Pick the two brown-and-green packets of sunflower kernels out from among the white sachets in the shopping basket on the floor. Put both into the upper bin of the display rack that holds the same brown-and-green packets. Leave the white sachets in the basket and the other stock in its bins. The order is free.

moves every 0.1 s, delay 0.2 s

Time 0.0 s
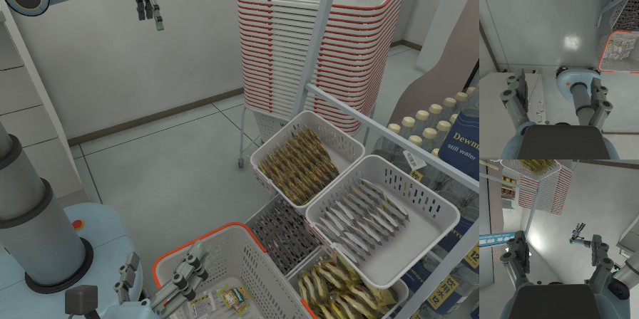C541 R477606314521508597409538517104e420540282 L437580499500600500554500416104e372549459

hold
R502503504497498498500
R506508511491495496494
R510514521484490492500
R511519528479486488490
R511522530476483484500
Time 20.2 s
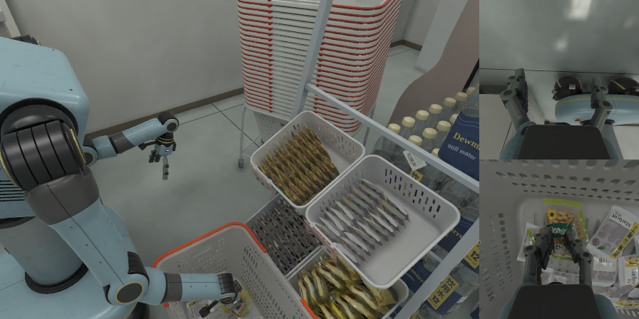C541 R497780375512596525562512423021e437670339 L419724488473595483554500416104e367671455

R500500500500500500492
R499500499500500500495
R500500500500500500495
R500499500500500500495
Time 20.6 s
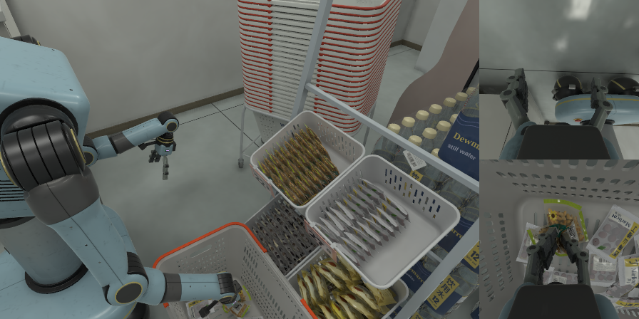C541 R497780375512596525562512423009e437670339 L419724488473595483554500416104e367671455

hold
hold
hold
R500499500
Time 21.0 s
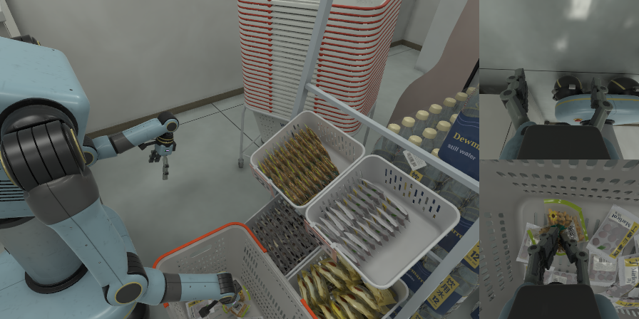C541 R497780375512596525562512423003e437670339 L419724488473595483554500416104e367671455

R500491498
R499482497
R498470495
R497462494
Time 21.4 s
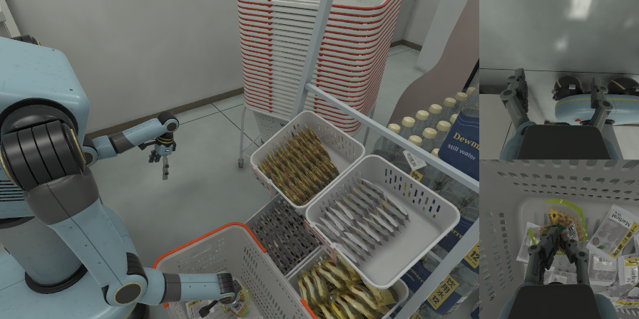C541 R497778375512596525562512423003e434670336 L419725488473595483554500416104e367671455

R496454492
R496451491
R496456493
R497466495
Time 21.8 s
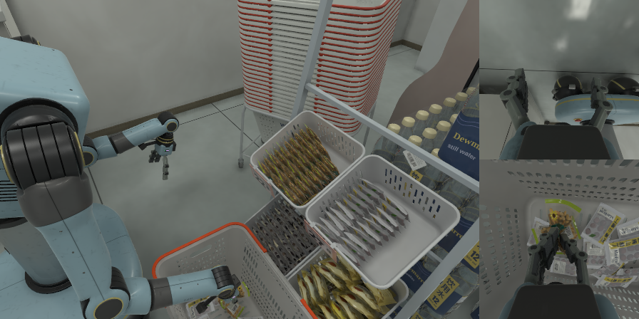C541 R496764372512596524562512423003e428670328 L419725488473595482554500416104e367671455

R498481497
hold
hold
hold
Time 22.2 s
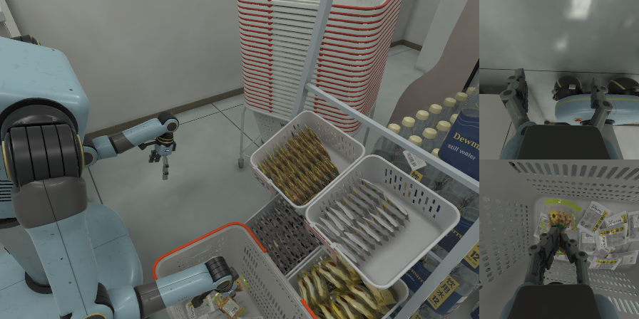C541 R495750370512596525562512423003e424667319 L419724488473595483554500416104e367671455

hold
hold
hold
hold
